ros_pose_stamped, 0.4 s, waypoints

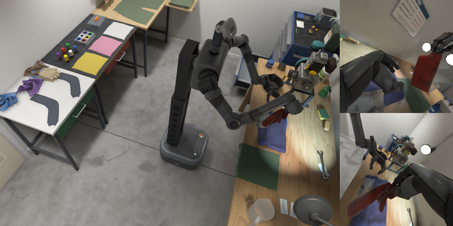R 611 -72 370, 4 14 -99, 30 94 14, 0, tips 15 46 120, 25 59 124, 6 60 124, -13 55 121. L 565 105 228, -2 -96 -26, -100 4 -4, 40, tips 17 -18 123, 26 -75 125, 6 -75 125, -15 -75 121. Base. Camera 141 -1218 1531, -16 57 -80, 94 35 6
right_pose: {position: {x: 0.6111, y: -0.0718, z: 0.3697}, orientation: {x: 0.154, y: 0.986, z: 0.070, w: 0.007}}
right_gripper: {position: 0.0000}
right_thumb: {thumb_x: 0.0151, thumb_y: 0.0463, thumb_z: 0.1203}
right_index: {index_x: 0.0246, index_y: 0.0587, index_z: 0.1239}
right_middle: {middle_x: 0.0056, middle_y: 0.0599, middle_z: 0.1241}
right_ring: {ring_x: -0.0132, ring_y: 0.0546, ring_z: 0.1208}
left_pose: {position: {x: 0.5651, y: 0.1051, z: 0.2284}, orientation: {x: 0.543, y: -0.580, z: 0.433, w: 0.426}}
left_gripper: {position: 0.0397}
left_thumb: {thumb_x: 0.0168, thumb_y: -0.0184, thumb_z: 0.1232}
left_index: {index_x: 0.0261, index_y: -0.0746, index_z: 0.1248}
left_middle: {middle_x: 0.0056, middle_y: -0.0748, middle_z: 0.1250}
left_ring: {ring_x: -0.0151, ring_y: -0.0754, ring_z: 0.1208}
base: {forward: 0.0000, left: 0.0000, turn_left: 0.000}

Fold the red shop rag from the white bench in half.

right_pose: {position: {x: 0.6231, y: -0.0653, z: 0.3729}, orientation: {x: 0.064, y: 0.995, z: 0.074, w: 0.003}}
right_thumb: {thumb_x: 0.0211, thumb_y: 0.0712, thumb_z: 0.1061}
right_index: {index_x: 0.0226, index_y: 0.0402, index_z: 0.1158}
right_middle: {middle_x: 0.0056, middle_y: 0.0505, middle_z: 0.1201}
right_ring: {ring_x: -0.0134, ring_y: 0.0552, ring_z: 0.1208}
left_pose: {position: {x: 0.5708, y: 0.0964, z: 0.2214}, orientation: {x: 0.520, y: -0.557, z: 0.453, w: 0.464}}
left_thumb: {thumb_x: 0.0169, thumb_y: -0.0184, thumb_z: 0.1241}
left_index: {index_x: 0.0256, index_y: -0.0747, index_z: 0.1247}
left_middle: {middle_x: 0.0056, middle_y: -0.0749, middle_z: 0.1250}
left_ring: {ring_x: -0.0147, ring_y: -0.0755, ring_z: 0.1207}
